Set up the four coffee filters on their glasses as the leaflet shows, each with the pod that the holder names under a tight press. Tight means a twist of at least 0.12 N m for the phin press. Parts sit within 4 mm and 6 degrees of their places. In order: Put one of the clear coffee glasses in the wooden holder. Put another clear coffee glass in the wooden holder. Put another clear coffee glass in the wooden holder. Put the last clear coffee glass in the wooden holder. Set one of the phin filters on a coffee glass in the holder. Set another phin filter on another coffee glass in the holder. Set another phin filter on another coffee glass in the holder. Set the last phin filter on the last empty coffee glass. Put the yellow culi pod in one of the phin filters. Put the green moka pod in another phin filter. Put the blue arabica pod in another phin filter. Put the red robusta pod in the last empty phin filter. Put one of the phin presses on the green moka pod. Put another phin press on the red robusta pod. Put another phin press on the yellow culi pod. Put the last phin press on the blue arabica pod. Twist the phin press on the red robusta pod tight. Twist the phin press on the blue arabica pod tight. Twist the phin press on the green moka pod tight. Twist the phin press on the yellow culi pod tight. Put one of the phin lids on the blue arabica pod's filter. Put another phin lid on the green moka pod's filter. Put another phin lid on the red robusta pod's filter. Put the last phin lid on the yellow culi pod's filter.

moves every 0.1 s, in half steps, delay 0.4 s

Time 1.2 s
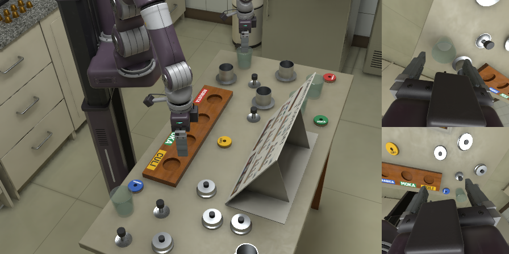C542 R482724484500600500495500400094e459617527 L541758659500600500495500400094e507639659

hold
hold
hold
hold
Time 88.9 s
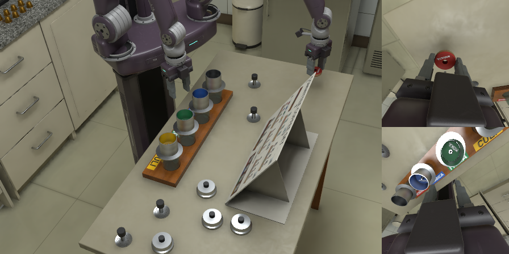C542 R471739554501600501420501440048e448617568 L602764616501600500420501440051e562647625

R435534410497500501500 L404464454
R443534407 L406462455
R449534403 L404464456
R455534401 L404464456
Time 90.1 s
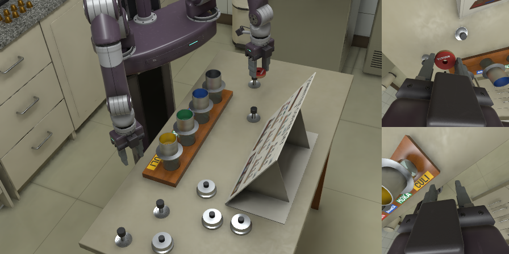C542 R435762500501600501420501440048e431642527 L544742587501600500420501441051e523621611

hold
hold
hold
hold
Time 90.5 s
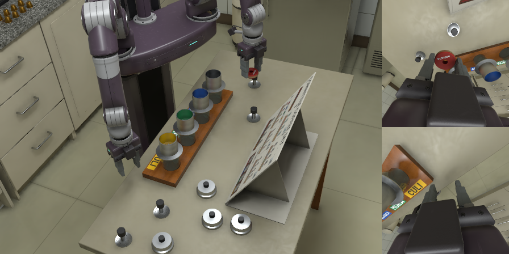C542 R434765497500600500420500440048e430644525 L540740585500600500420500441051e522621611

hold
R501498503 L500500504
hold
hold
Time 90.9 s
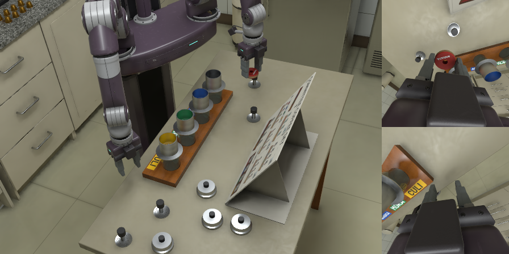C542 R434765497500600500420500440048e430644525 L540740585500600500420500441051e522621611

hold
B500497503
B499490514
B497479528
R496500498 B496467542
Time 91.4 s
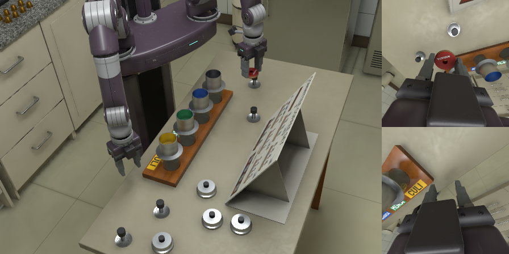C542 R434765497500600500420500440048e430644525 L540740585500600500420500441051e522621611

B496457554
B496450564
B496445570
B496443573
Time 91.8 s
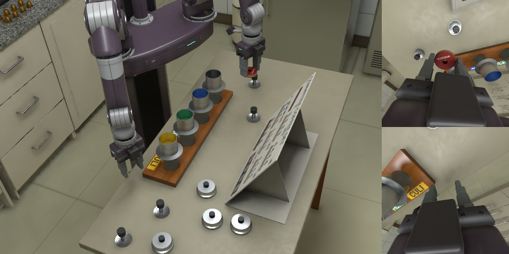C542 R438764492499600500425499434048e431644520 L537741588499600500424499434051e515621612

B496444573
B496447569
B496452562
B497459552
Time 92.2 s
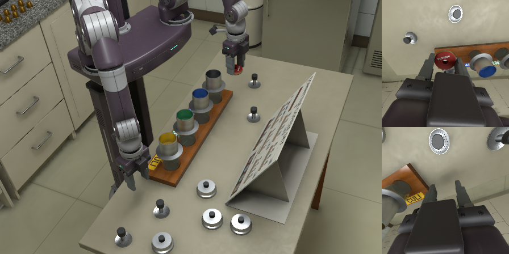C542 R445765478500600500439500421048e434644505 L523740593500600500439500421051e498621613

B497469540
B498481525
R501496507 B499492511
L501500507
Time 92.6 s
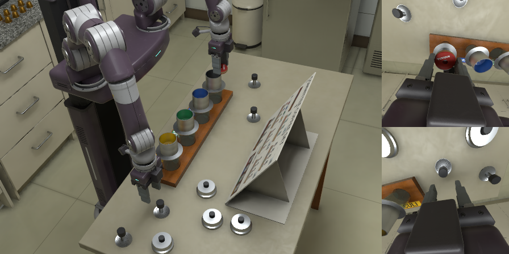C542 R456765468500600500455500411048e440644492 L511740595500600500455500411051e483621610

hold
hold
hold
hold
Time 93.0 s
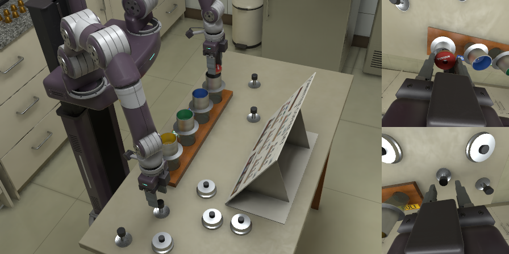C542 R459765466500600500460500409048e442644490 L508740595500600500459500409051e479621609

hold
hold
hold
hold
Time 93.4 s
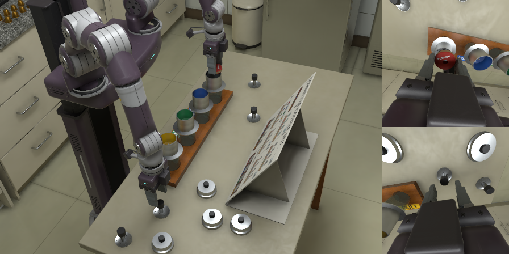C542 R459765466500600500459500409048e442644489 L508740595500600500459500409051e479621609

hold
hold
hold
hold
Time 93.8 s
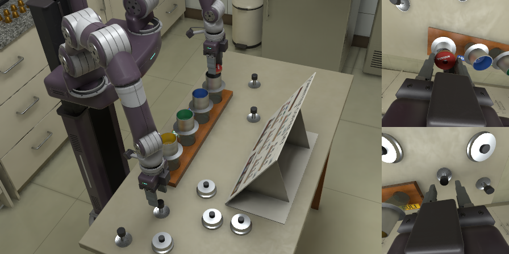C542 R459765466500600500459500409048e442644489 L508740595500600500459500409051e479621609

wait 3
R501514503 L492508510
R505530504 L487516516
R504536506 L490520513
R500530504 L495522507
R499516502 L498520504
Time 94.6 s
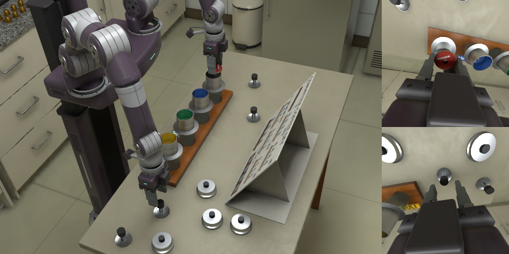C542 R459766466500600500459500409048e442645489 L508741596500600500459500409051e479621609

L499514502
R497498501 L497508501
hold
hold
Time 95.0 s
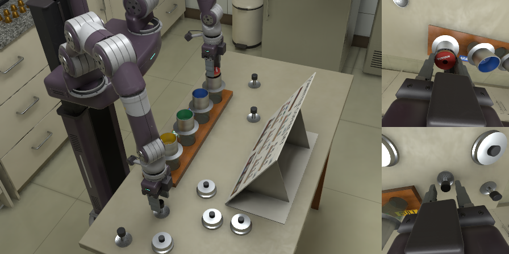C542 R460772467500600500459500409048e444650487 L507746597500600500459500409051e482624608

R499498502500500500464 L499498502
hold
hold
hold
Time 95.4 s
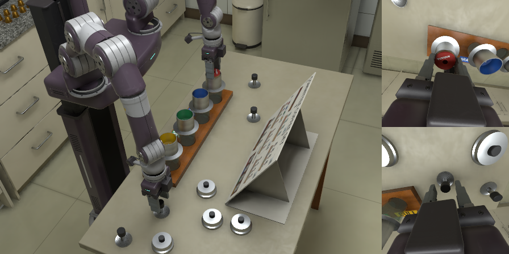C542 R460772467500600500459500409048e444650487 L507747597500600500459500409051e483625608

L498498504500500500519
hold
hold
L497500501
hold
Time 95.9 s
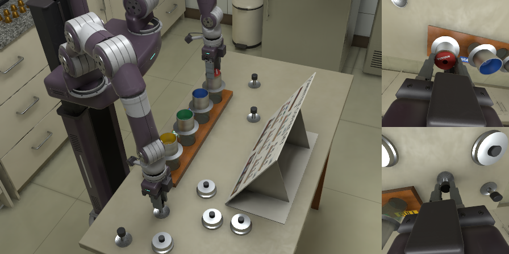C542 R460772467500600500459500409023e444650487 L507747597500600500459500409051e483625608

hold
R499494502 L499494502
R499474502 L503478503
R498450504 L510462508500500500477
R499422508 L537466526
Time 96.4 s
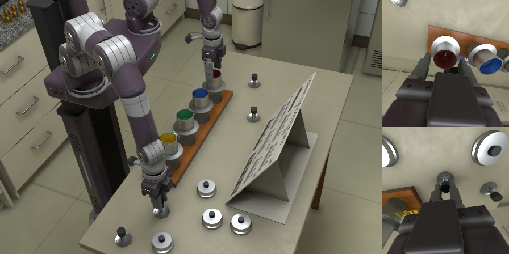C542 R460772467500600500459500409023e444650487 L507747597500600500459500409070e483625608

R501402513 L564482544
R508394523 L580506553
R514396534 L584524554
R517406553 L584534554501502498500
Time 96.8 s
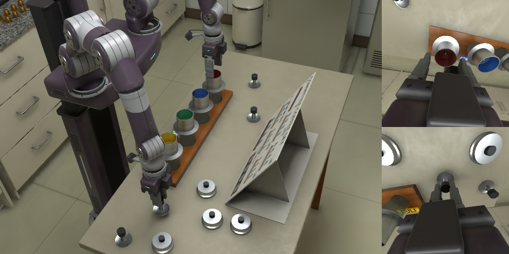C542 R460765467500600500459500409023e442642491 L509742599500600500459500409053e481621611

R518418566 L582538553
R522438583 L578542552
R528456594 L574548550
R529474601 L568560545
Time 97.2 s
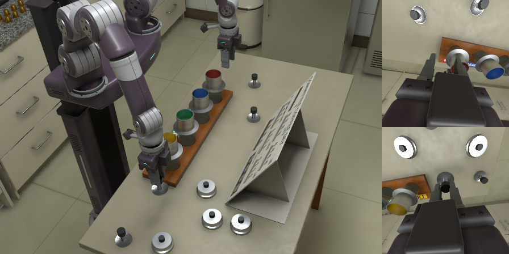C542 R462743472500600499459499409023e437626503 L526744609499600500459499409047e492628617

R531488604 L559566540
R532494604 L539562525
R532494606 L519550512
R530494606 L505528504
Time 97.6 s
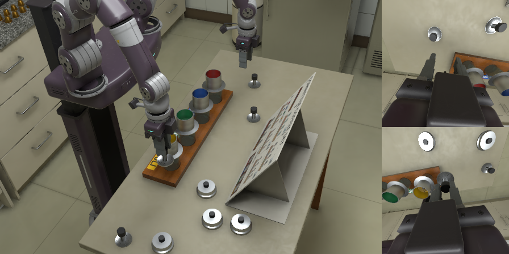C542 R468731490500600499459499409023e435618518 L542754620499600500458499409047e505640623

R528496605
R530500606
R529504601
R525510582
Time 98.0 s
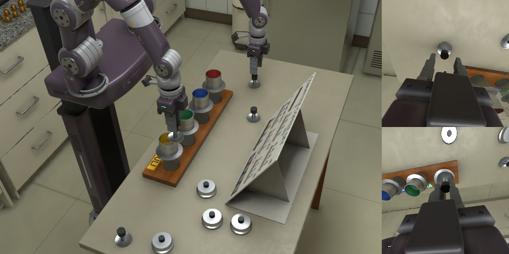C542 R475730513499600499459498409023e437616529 L549766624499600500458499409047e511650625

R517516557
R507512529
hold
hold
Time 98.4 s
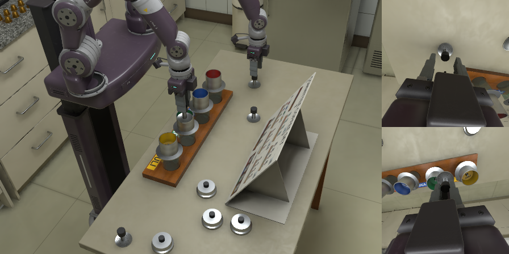C542 R482730534500600499459499409023e442618538 L549767625500600500458500409047e511650625

hold
hold
hold
hold
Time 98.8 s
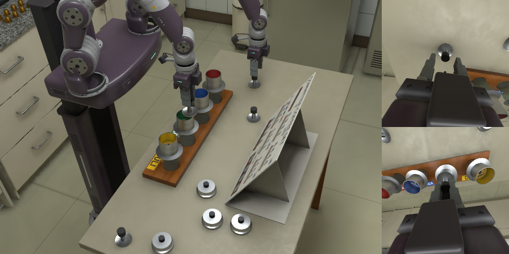C542 R484732539500600500459500409023e443619539 L549767624500600500458500409047e511650625

hold
R496500498 L497496497
hold
R497498497
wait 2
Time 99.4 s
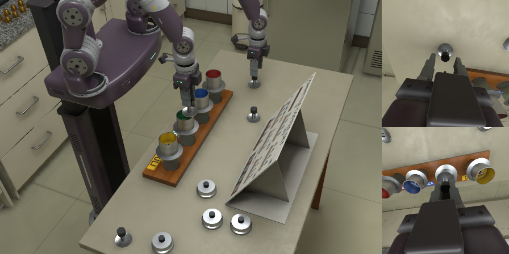C542 R484733539500600500459500409023e443619539 L549767624500600500458500409047e511650624

R480506507 L495512502
R465514511 L491526505
R473522508 L492530503
R488528504 L494524500
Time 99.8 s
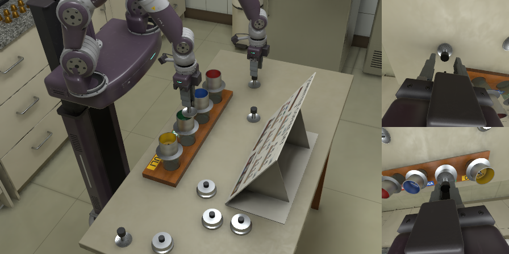C542 R484733539500600500459500409023e443619539 L549767624500600500458500409047e511650624

R496532498 L498514499
R499534497 L498504499500500500464
R498532499
R496528500
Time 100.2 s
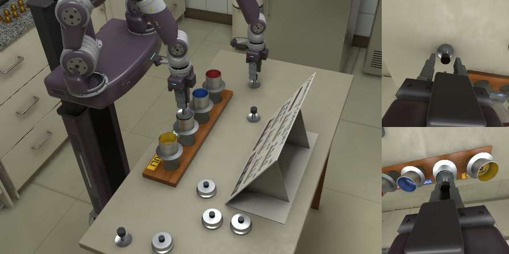C542 R479737541500600500459500409023e444620540 L548773625500600500458500409047e513655625

R494516500
R496504498500500500518
hold
hold
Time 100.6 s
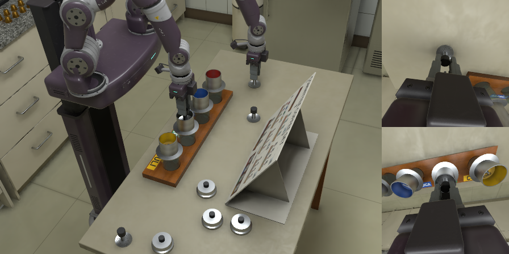C542 R479745541500600500459500409023e449625540 L548773625500600500458500409024e513655625

hold
L498492499
L498472499
R498496499 L494448498
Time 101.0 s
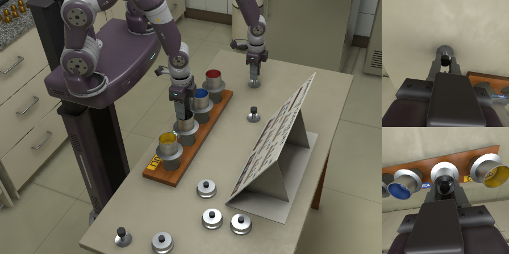C542 R479745541499600500459500409041e450625540 L548773625500600500458500409024e513655625

R497478497 L487420490
R492458488501500498506 L475402481
R476460458 L458398470
R463474426 L444406462
R456490408 L432420450
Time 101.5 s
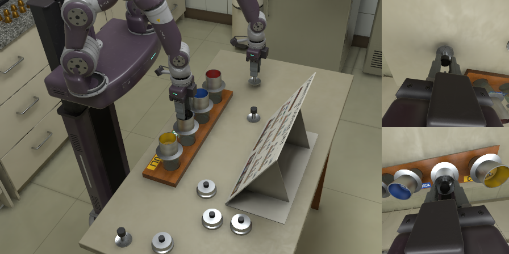C542 R479745541499600500459500409041e448624540 L548766625500600500458500409024e509647624

R456502404 L426434443
R453510405 L421444441
R453514405 L417450439
R453514405 L413456438
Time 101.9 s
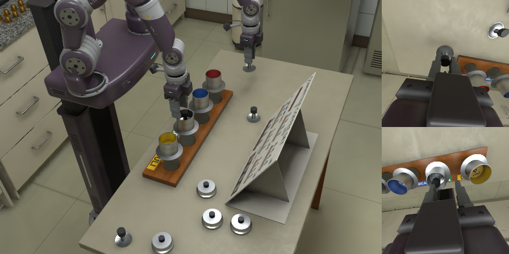C542 R474738530501600501459501409047e441619533 L539745618501600500458501409024e496629620

R453514405 L414466441
R453514405 L431492452
R453516405 L455514468
R456516404 L478514484
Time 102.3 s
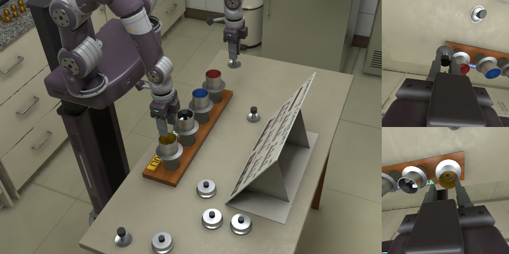C542 R465740510500600502459502409047e437620521 L523734605501600500458501409024e480619615

R457514406
R455514405495502502500 L497500501
R453514405
R453516405
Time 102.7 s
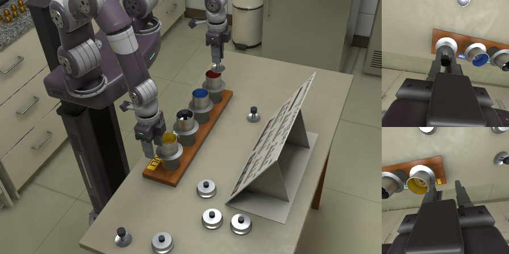C542 R455743489501600502459502409047e433623508 L510733596500600500458500409024e475617611

R455520405
R456526408
R457536411
R461552421
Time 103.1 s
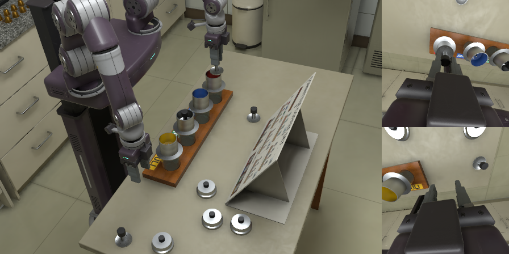C542 R445746469500600500459501409047e428629495 L510733596500600500458500409024e475617611

R467562434
R478562460
R488552482498500499500
R495530496
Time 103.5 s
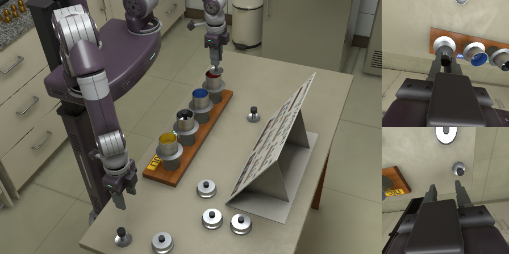C542 R436753449500600500459500409047e423639482 L510733596500600500458500409024e475617611

hold
hold
hold
hold
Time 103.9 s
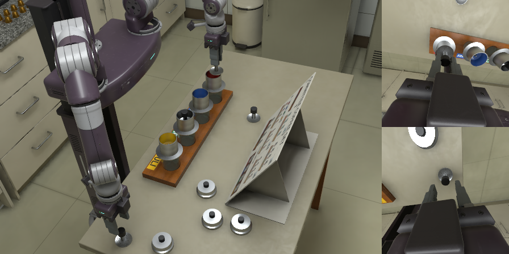C542 R432766442500600501459501409047e422649476 L510733595500600500458500409024e475617611

hold
hold
R500498504 L498500504
L500500506
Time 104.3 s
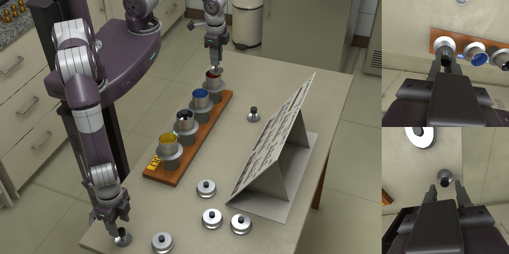C542 R432766441500600500459500409047e422649476 L510733596500600500458500409024e475617611

R500496504
hold
hold
hold
R498512504 L486508507
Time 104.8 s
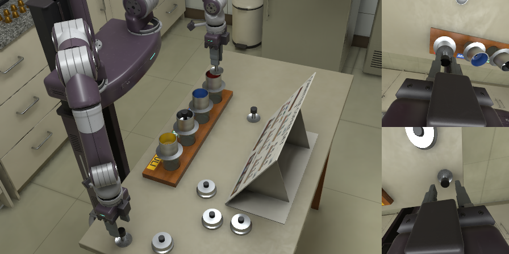C542 R432766442500600500459500409047e423649476 L510733596500600500458500409024e475617611

R498526504 L476518512
R498528504 L481526509
R498522504 L491530505
R498512504 L498532504
R499502502500500500464 L500530504
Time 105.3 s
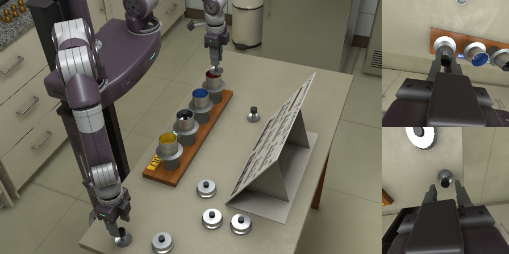C542 R432768442500600500459500409047e423651475 L508735597500600500458500409024e475618611

L498530504
L498528504
L499516502
L499504502500500500518
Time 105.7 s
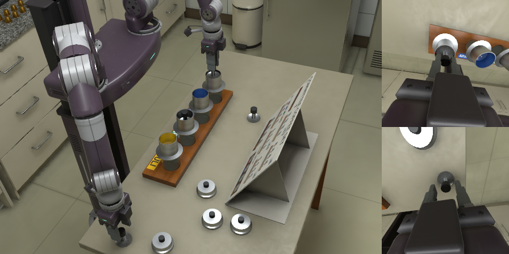C542 R432772442500600500459500409047e423654474 L507742597499600500458500409024e480622609

hold
hold
hold
R498492504
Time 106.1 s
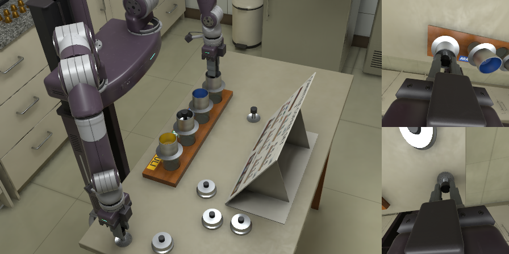C542 R432772442500600500459500409023e423654474 L507746597500600500458500409024e482624608

R500472504
R503450508 L498494504
R513426527 L498474504
R523414549 L505456498500500500506
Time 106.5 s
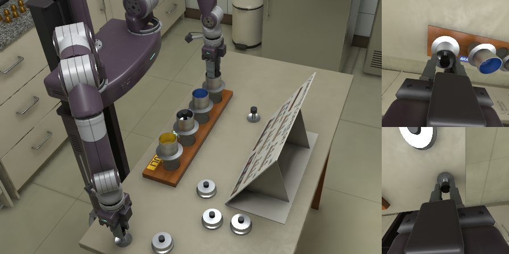C542 R432772442500600500459500409023e423653474 L507747597499600500458500409042e482624608

R534420568 L532466481500500500500
R542432580 L564492460
R548444587502500501500 L580526449
R551452591 L582550448
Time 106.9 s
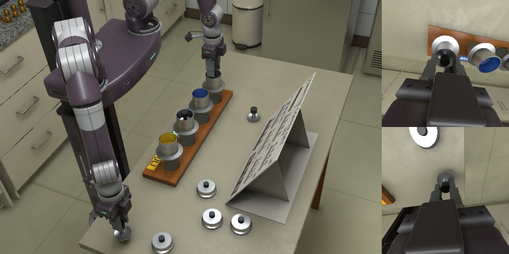C542 R434760446500600499459500409023e424641481 L507743597500600500458500409042e479621610

R550456594 L580562449
R547458595 L577564450
R547458595 L574566453
R547456595 L569566455
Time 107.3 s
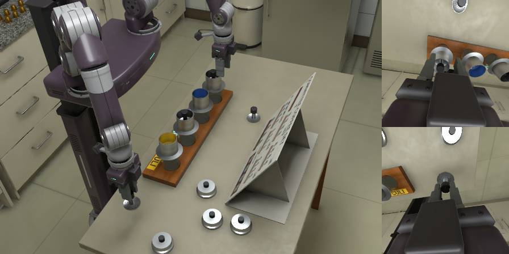C542 R444747462500600499458499409023e429628496 L520744588499600501458500409048e489629603

R550458594 L554560464
R551462595 L536550476
R550468599 L515530489
R547476595
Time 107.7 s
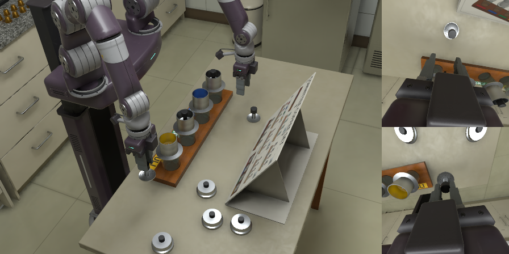C542 R455738482500600499458498409023e431620511 L536758577499600501458500409048e502646595

R537496574
R522516550
R512516524
R505506509
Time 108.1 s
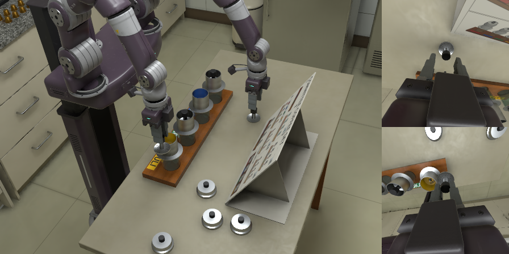C542 R466730502499600498458498409023e433615524 L543767573499600501458500409048e505654593

L500498500
hold
hold
hold
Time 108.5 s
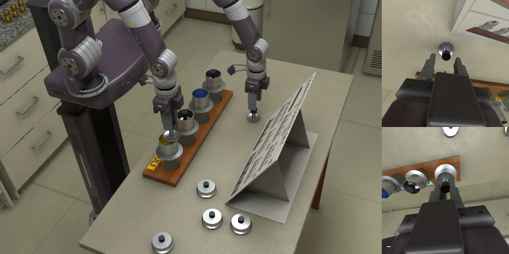C542 R471732511500600500458500409023e436617526 L543767573500600500458500409048e505654593

hold
hold
hold
R498498499 L496498498
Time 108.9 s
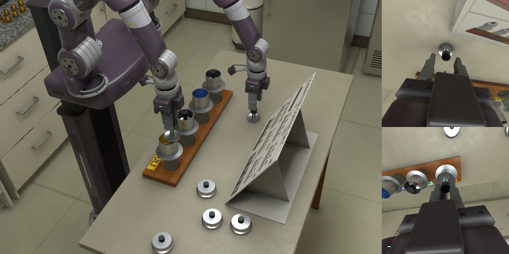C542 R471732511500600500459500409023e436617526 L543767573500600500458500409048e505654593

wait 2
L499498502
hold
R495500502 L499500502
R480506507 L497512501
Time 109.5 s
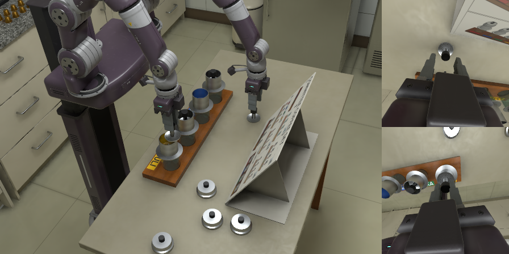C542 R471732511500600500459500409023e436617526 L543767572500600500458500409048e505654592

R469514513 L496524500
R475522509 L496528500
R490530504 L497524501
R497534501 L497514501
R499532502 L500504500501500498464
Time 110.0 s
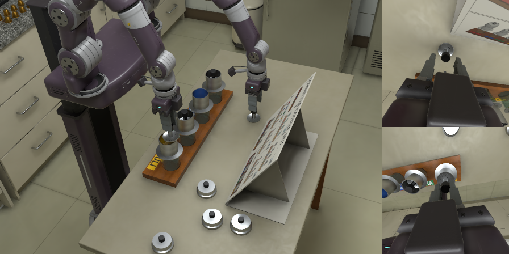C542 R468734512500600500458500409023e435617526 L543770572500600500458500409048e506656592

R497530501
R496528500
R497516501
R497504501498500499518
